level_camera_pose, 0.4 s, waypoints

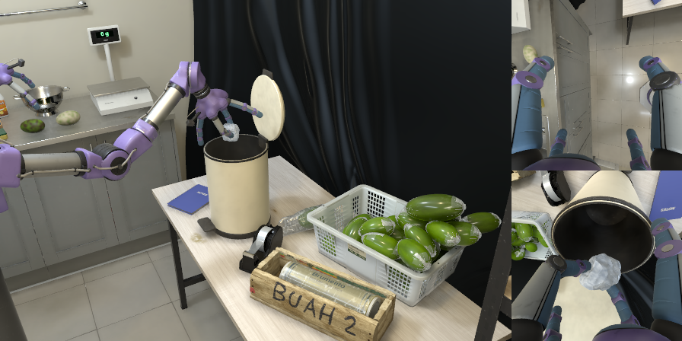R -124 670 1620, 44 87 23, -3 -24 97, 46, tips 0 -28 178, 127 0 172, 0 38 178, -126 0 172. L -978 580 1765, 13 92 37, 93 2 -37, 195, tips 0 110 179, 110 0 179, 0 -110 179, -110 0 179. Camera 1812, -2 46 89, 100 4 0
R469667655544587523497476597046t500500500i500500500m500500500r500500500 L255645691513592537593502463195t500500500i500500500m500500500r500500500

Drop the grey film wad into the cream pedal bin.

R468676656544587524496475597031t500501499m500496499
